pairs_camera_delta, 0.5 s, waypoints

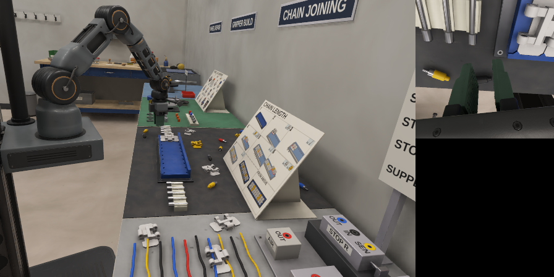R -237 -79 1297, -8 94 33, 45 33 -83, 21. Base. Camera 456, 8 -94 -33

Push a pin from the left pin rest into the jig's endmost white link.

position x=-16 y=+15 z=+23 rotation rx=-1.4 ry=+14.5 rz=+5.0 | base forward=+0 left=+0 turn_left=+0.0
